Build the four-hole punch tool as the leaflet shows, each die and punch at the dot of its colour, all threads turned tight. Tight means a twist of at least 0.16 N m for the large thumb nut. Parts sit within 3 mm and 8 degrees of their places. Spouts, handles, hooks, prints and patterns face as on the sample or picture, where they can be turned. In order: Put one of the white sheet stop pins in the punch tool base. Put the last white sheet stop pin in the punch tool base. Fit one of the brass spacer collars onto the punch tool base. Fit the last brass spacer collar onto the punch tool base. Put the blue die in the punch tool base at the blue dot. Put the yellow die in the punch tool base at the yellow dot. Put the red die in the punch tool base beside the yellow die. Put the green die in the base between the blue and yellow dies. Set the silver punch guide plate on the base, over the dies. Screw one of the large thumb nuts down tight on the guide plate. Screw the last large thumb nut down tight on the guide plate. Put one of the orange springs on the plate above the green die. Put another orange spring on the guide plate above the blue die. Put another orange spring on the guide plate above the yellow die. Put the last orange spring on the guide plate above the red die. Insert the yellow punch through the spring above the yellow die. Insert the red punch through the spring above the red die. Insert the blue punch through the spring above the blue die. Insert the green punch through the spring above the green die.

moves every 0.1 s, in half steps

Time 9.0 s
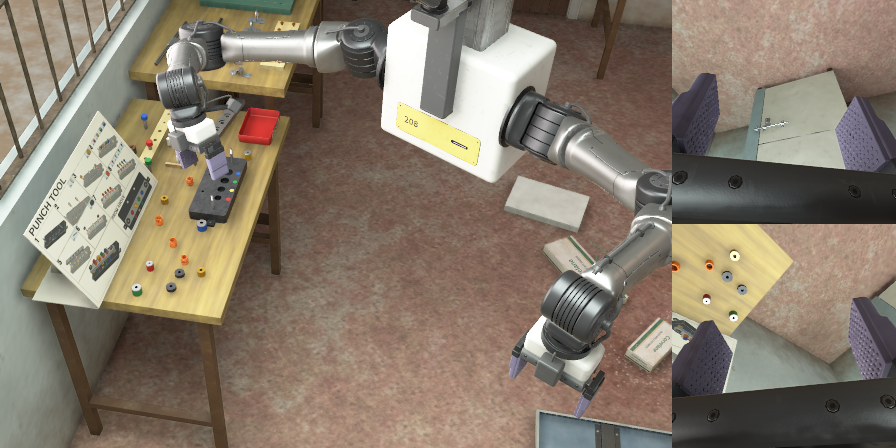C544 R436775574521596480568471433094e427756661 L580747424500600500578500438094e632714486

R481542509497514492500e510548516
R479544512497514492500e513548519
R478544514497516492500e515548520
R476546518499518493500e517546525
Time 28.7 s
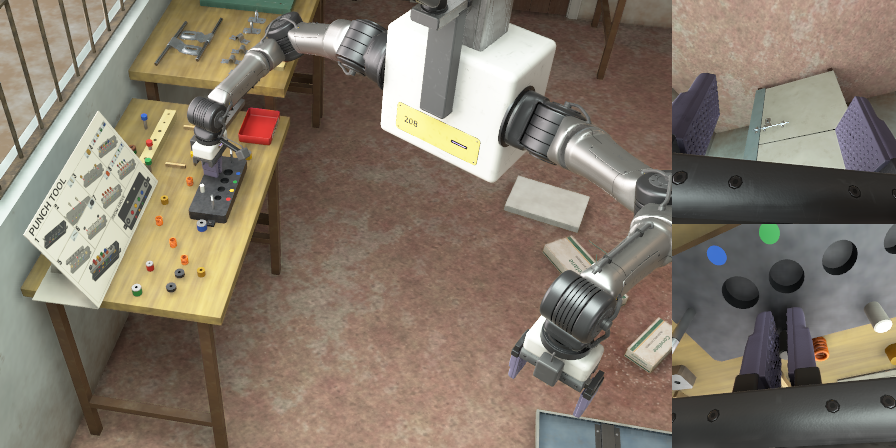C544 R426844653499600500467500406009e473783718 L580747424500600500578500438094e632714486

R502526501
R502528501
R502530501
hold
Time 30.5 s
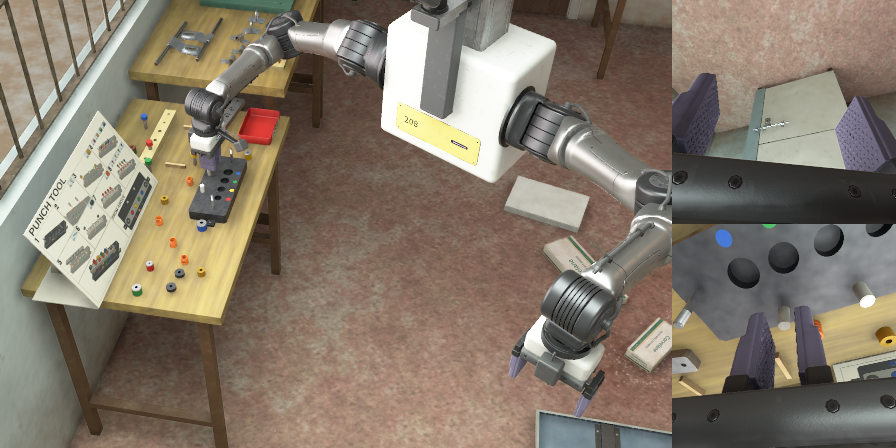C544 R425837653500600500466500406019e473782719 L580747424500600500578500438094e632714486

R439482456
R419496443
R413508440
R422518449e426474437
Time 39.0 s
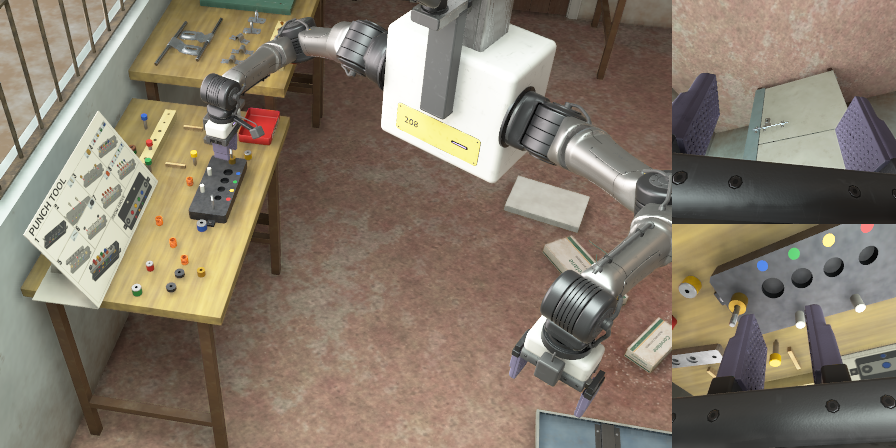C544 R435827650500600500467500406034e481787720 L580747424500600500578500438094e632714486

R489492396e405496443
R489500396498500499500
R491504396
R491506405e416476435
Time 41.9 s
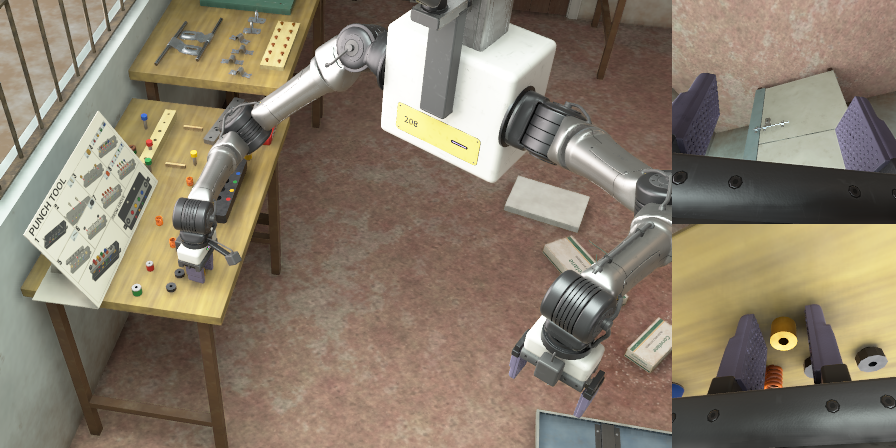C544 R427852573500600500467500406034e449807652 L580747424500600500578500438094e632714486

hold
hold
hold
hold
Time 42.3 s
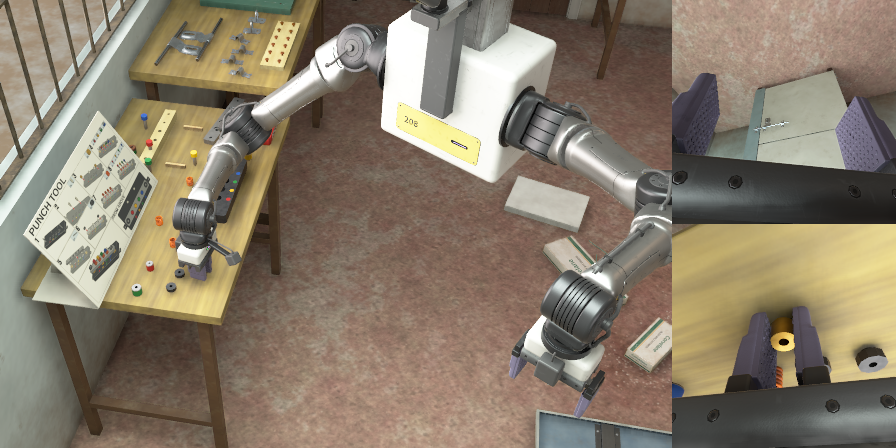C544 R427852573500600500467500406017e449807652 L580747424500600500578500438094e632714486

R500498500
R500486500
R501474503
R501464518
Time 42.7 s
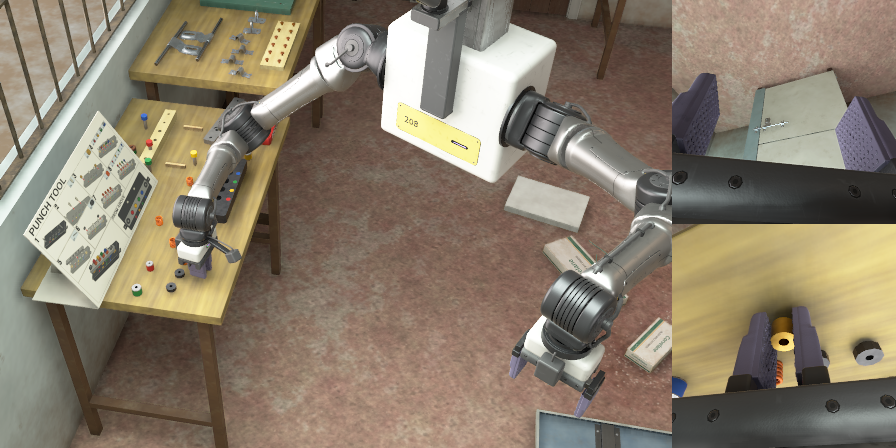C544 R427850574500600500467500406016e448806653 L580747424500600500578500438094e632714486

R500460538
R502458563
R502458580
R503462589e496462591
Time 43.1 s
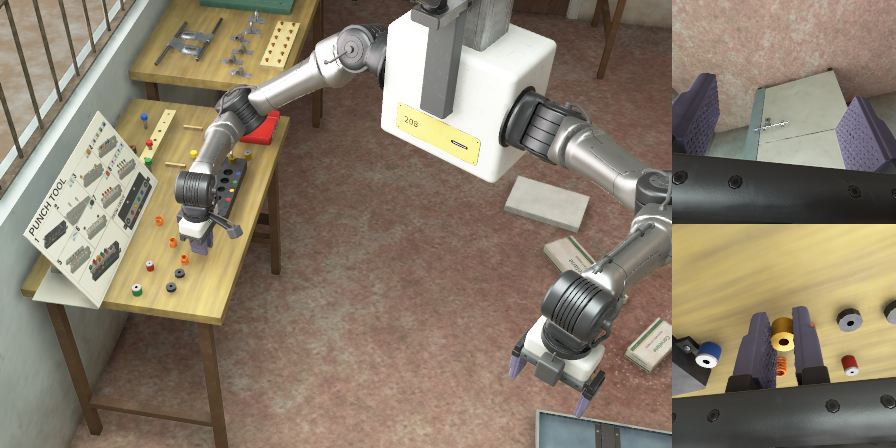C544 R428842583500600500467500406016e446800665 L580747424500600500578500438094e632714486

R504464592e500456595
R505468595e501442598
R504472597e501426598
R504476592e501414593
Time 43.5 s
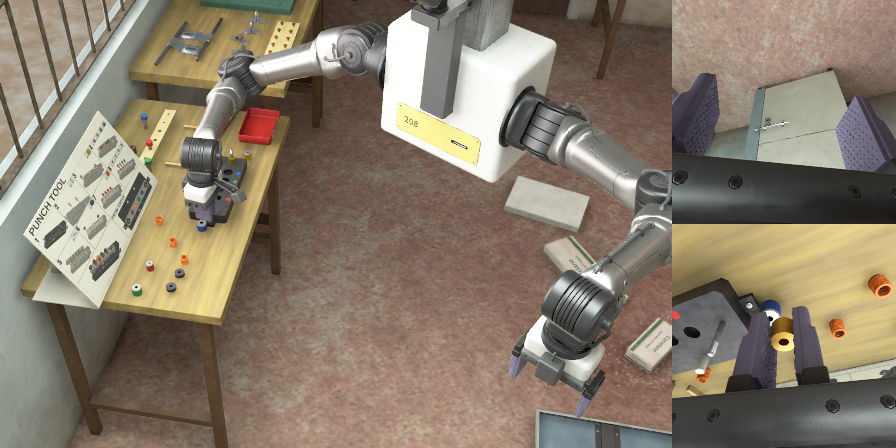C544 R428833606500600500467500406016e446788686 L580747424500600500578500438094e632714486

R504478588e502402582
R502486567e500408562
R501496545
R502504521
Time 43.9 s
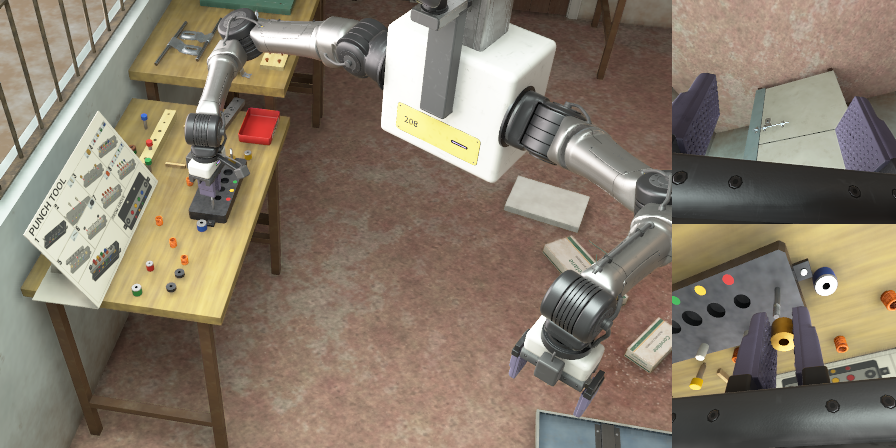C544 R429830621500600500467500406016e446769700 L580747424500600500578500438094e632714486

R502508505
R500508500
R500506500
R499504502
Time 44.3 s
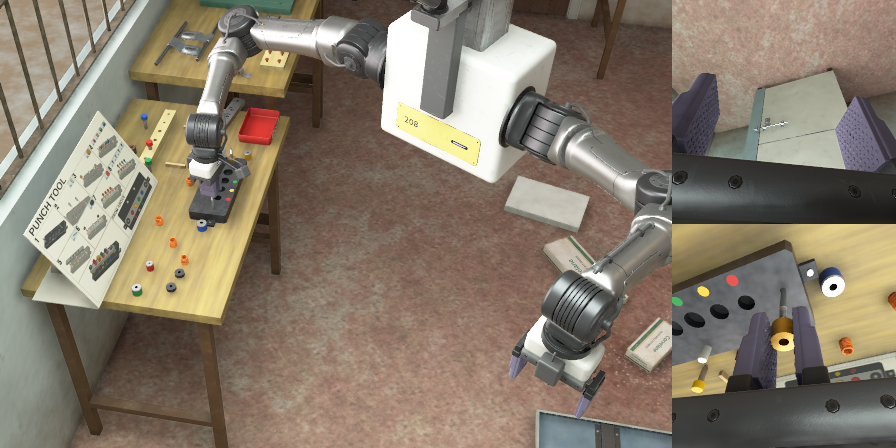C544 R429832622500600500467500406016e446769700 L580747424500600500578500438094e632714486

R500504500
hold
hold
hold
R499502502
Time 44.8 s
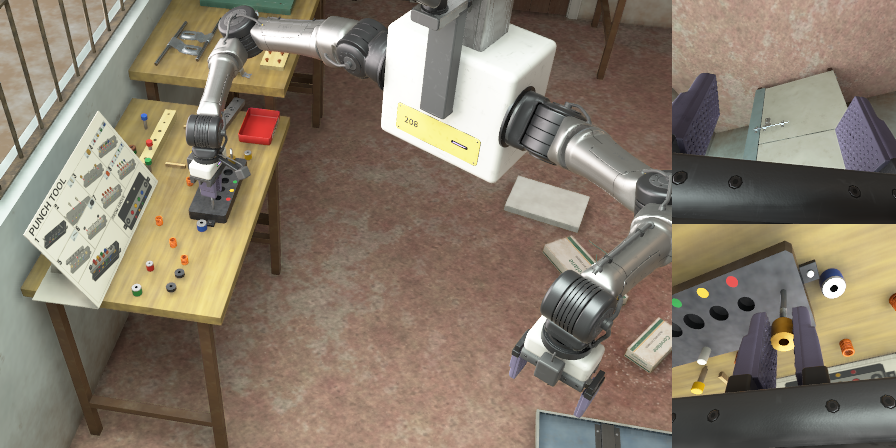C544 R429832622500600500467500406016e446769700 L580747424500600500578500438094e632714486

R499506502
R499508502
R500510500
R500512500
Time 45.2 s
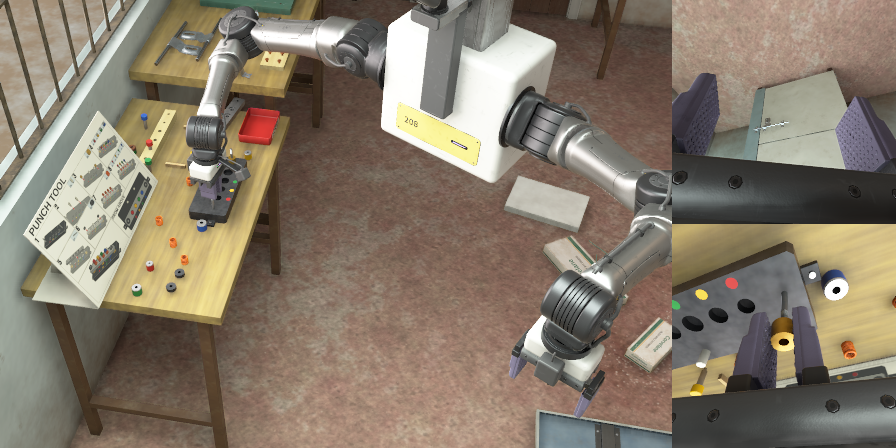C544 R429834622500600500467500406016e446770700 L580747424500600500578500438094e632714486

R500512500
R500512500
R500510500
R500510500
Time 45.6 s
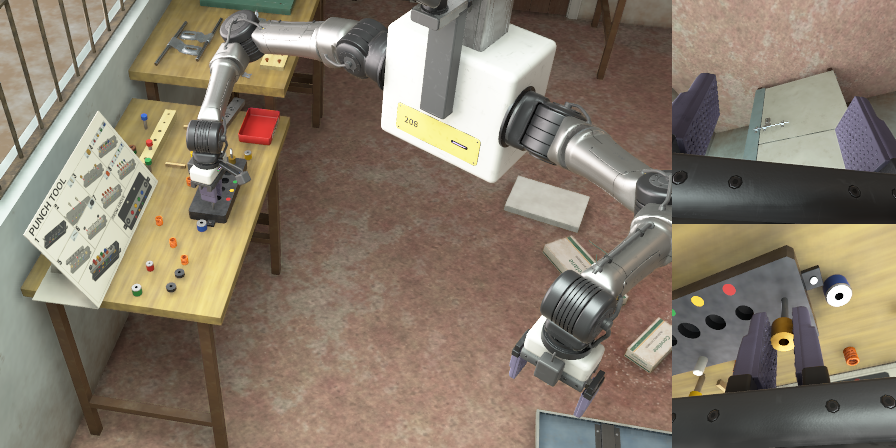C544 R429837622500600500467500406016e447772700 L580747424500600500578500438094e632714486

R498510499
R498512499
R500512500
hold
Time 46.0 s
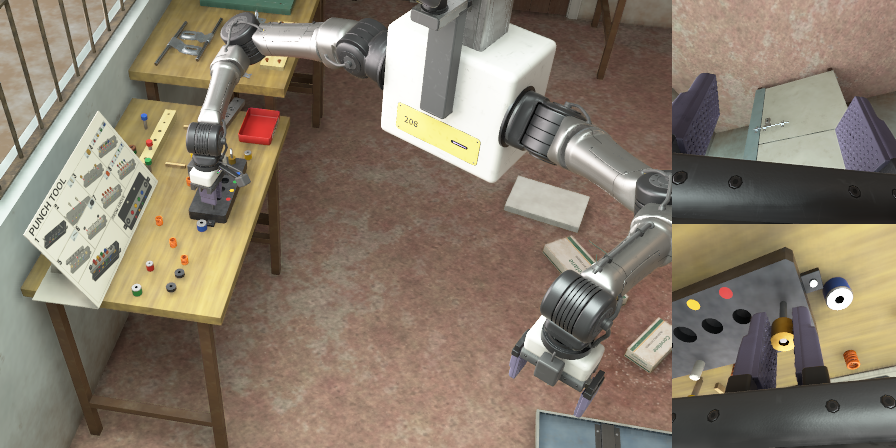C544 R429838622500600500467500406017e447774700 L580747424500600500578500438094e632714486

R500500500
hold
hold
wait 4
R499500502
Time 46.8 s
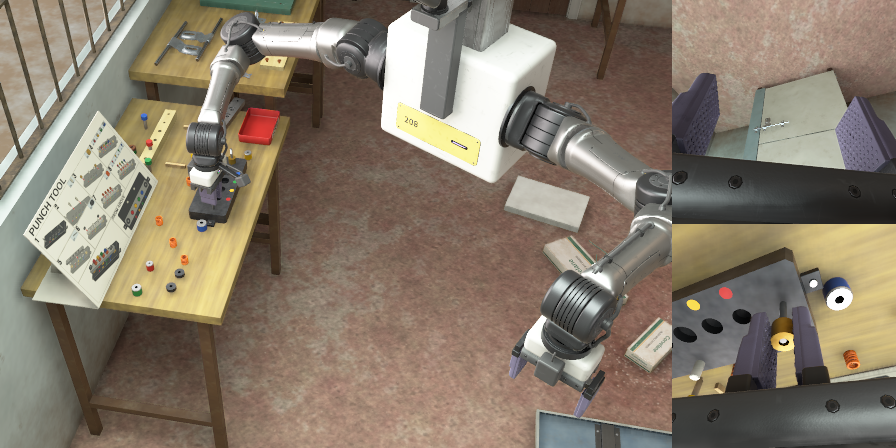C544 R429838622500600500467500406016e447774700 L580747424500600500578500438094e632714486

R499502502
hold
R502502501
R504500500
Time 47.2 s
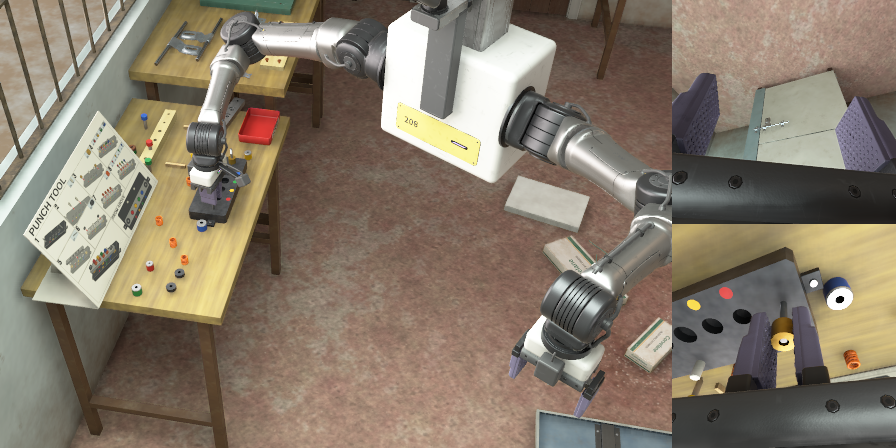C544 R429838622500600500467500406016e447773700 L580747424500600500578500438094e632714486

R505502498
hold
R501500498
hold
R499500497
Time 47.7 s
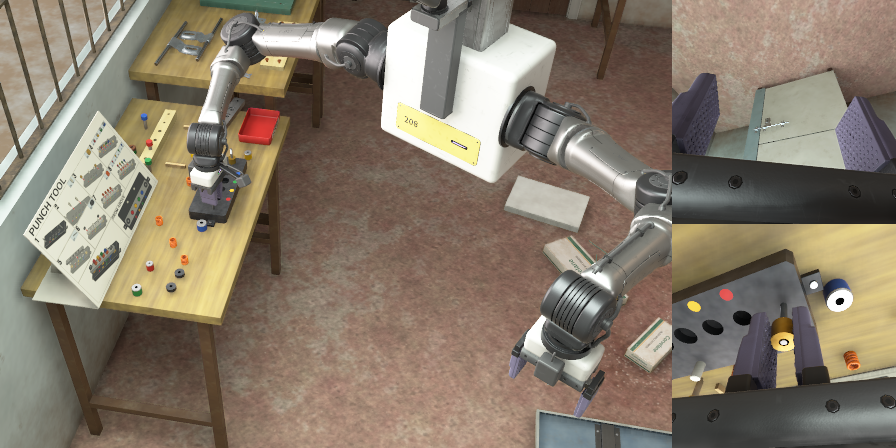C544 R429838622500600500467500406016e447774699 L580747424500600500578500438094e632714486

R500502500
R501500503
R503498503
hold
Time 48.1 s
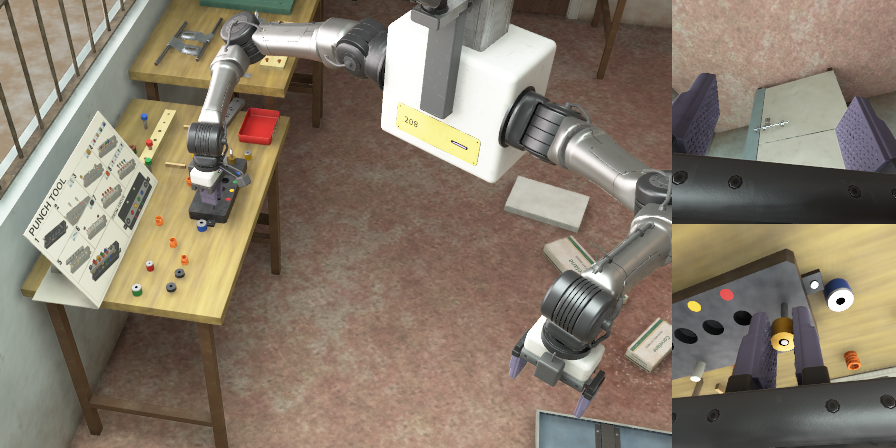C544 R429838622500600500467500406016e447773700 L580747424500600500578500438094e632714486

R501502503
R502504501
R500506500
hold
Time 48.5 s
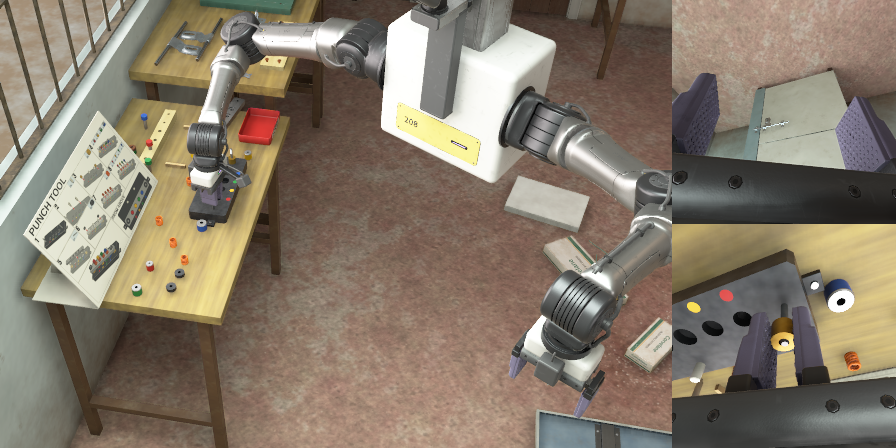C544 R429839622500600500467500406016e447774700 L580747424500600500578500438094e632714486

hold
hold
R500512500
R500526500
